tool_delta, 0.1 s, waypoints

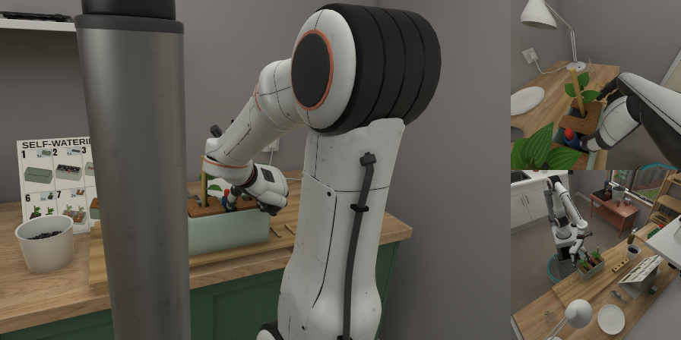R 14 413 849, -22 81 55, 92 -1 38, 71, tips 22 4 177, 22 129 178, 9 62 101, -14 57 88, -31 56 80. Base. Camera 579, 2 35 94, 100 -5 0

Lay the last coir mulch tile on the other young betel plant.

R495501465500500501501t500500500i500501500m500499504r500500504l501499504 B500500500
